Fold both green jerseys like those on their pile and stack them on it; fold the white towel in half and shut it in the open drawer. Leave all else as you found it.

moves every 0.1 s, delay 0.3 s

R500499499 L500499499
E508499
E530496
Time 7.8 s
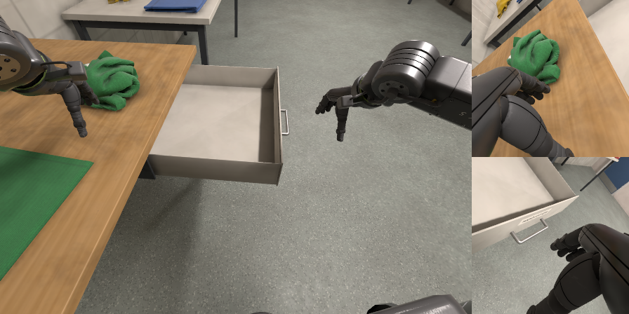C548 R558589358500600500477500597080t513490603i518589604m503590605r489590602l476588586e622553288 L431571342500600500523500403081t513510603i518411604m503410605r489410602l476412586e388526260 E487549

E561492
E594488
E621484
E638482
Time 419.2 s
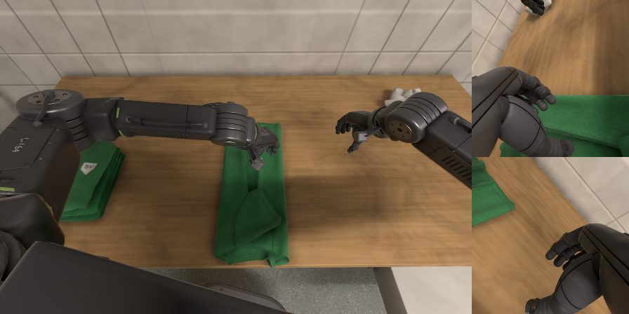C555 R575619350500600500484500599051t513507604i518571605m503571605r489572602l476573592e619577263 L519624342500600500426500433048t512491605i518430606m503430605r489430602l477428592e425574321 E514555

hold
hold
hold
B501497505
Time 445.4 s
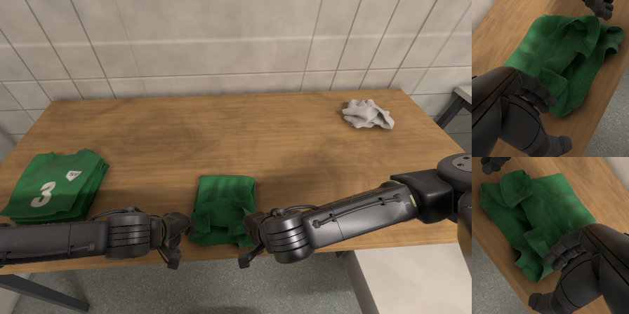C547 R515638309501599487464512592038t512514604i518565605m503565605r489565602l477567592e595574303 L471638308501599487462488408039t512486605i518435605m503435605r490435602l477433592e389580275 E500548

R515487514 L488487512
R514489515t500499500r500501500l500501500 L489489513t501501500i500499500m500499500r500499500
R514489516 L489490514
R514489518t500499500i500501500m500501500r500501500 L488490516500499500500t500501500r500499500l500499500
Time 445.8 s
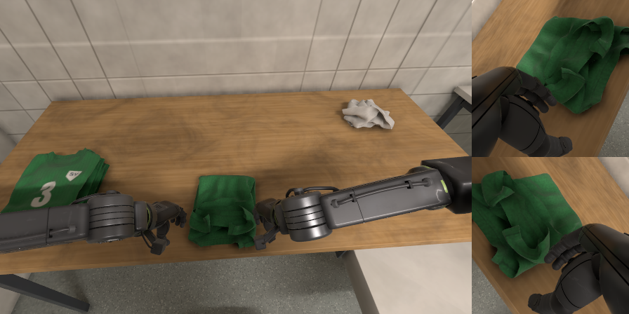C547 R521632315501599486463513592040t512513604i518566605m503566605r489566602l477568592e603564300 L465632312501599486461487409040t512487605i518434605m503434605r490434602l477432592e385573272 E500548

R514490518 L488490518t500501500
R514490520t500499500l500501500 L489490520t500501500i500499500m500499500r500499500
R513491521500501500500 L489491520
R513492522t500499500i500501500m500501500r500501500 L489491522501499500500t500501500r500499500l500499500
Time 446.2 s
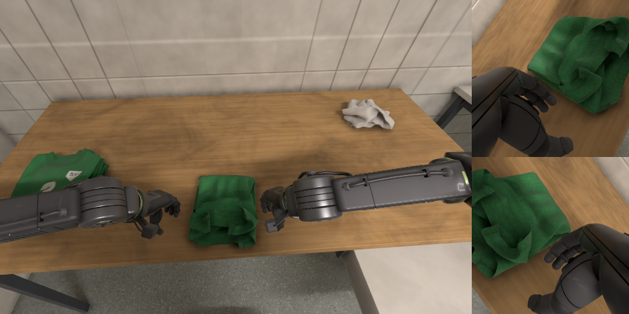C547 R526628321502599486463513592042t512512604i518567605m503567605r489567602l477569592e607560297 L461628318501599486461487409042t513488605i518434605m503433605r490433602l477431592e383570271 E500548

R512492523501501500500 L490492524
R512493524501502500500l500501500e501492499 L490493525500498500500t500501500i500499500
R512494525e501490500 L490494526500498501500
R512495525500502500500t500499500i500501500r500501500e499492501 L491495527t500501500m500499500r500499500
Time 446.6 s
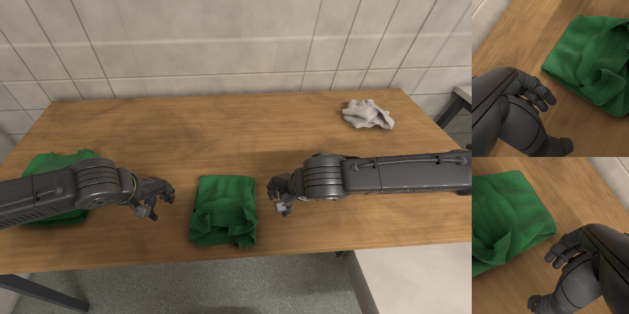C547 R531625329501599486463514592043t512511604i518567605m503568605r489568602l477570592e609557295 L457625326502599486462488408043t513489605i518433605m503432605r490432602l477430592e383568271 E500548

R511496524500502499500 L492496526501498501500
R510496523 L493497524
R508498519501502499500 L494498520501498500500
R506498514 L495499515
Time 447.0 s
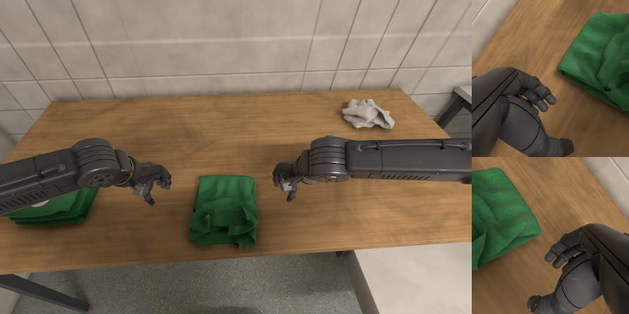C548 R534624338501599486466514593045t512511604i518568605m503568605r489569602l477571592e610555295 L453624335501599486464487408045t513489605i518432605m503432605r489431602l477430592e385567274 E500548

R503499508 L498499509500499500500
hold
L500499500
hold
